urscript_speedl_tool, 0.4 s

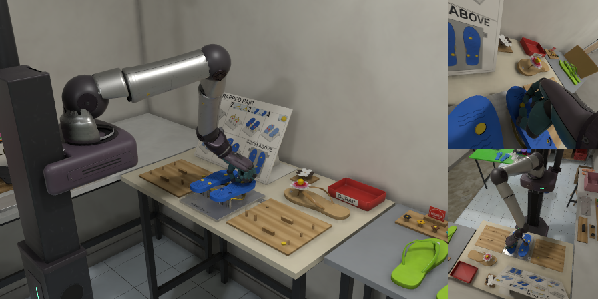R 43 752 1479, 1 100 1, 99 -1 -12, 2, tips 17 34 105, 18 58 107, 7 45 65, -10 42 58, -22 41 53. Base. Camera 800, -1 38 92, 100 3 0

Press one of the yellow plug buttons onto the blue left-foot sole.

speedl(in_tool([0.001, 0.004, -0.016, 0.00, 0.00, 0.00]), a=5)
rq_move(255)
set_thumb([0.000, 0.000, 0.000])
set_index([0.000, 0.006, 0.002])
set_middle([0.000, 0.000, 0.000])
set_ring([0.000, 0.000, 0.000])
set_little([0.000, 0.000, 0.000])
set_base([0.000, 0.000, 0.000])
